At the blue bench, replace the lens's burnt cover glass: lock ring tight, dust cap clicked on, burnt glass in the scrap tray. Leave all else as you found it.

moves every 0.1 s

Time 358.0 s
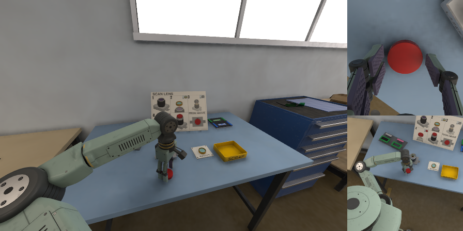C525 R492611341500600500548500588058e421566287

R500479501499515500500e504479496
R500479502500517500500e504484498
R500478503500518500500
R499478504500518500500
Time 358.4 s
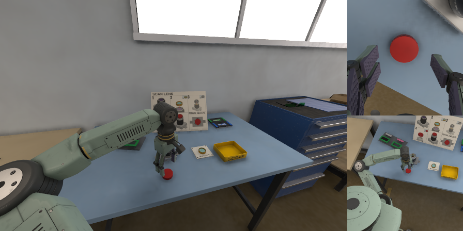C525 R492601342500600500568500573072e423559287

R499479505500518500500
R500480507500518500500e506489503
R500481509500518500500e508482501
R499482512500518500500e508487504
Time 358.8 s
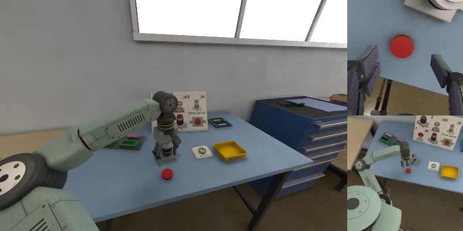C525 R492592345500600500585500552072e425555288

R499484514500518500500
R499488517500518500500
R499491519500518501500
R498495520500517501500
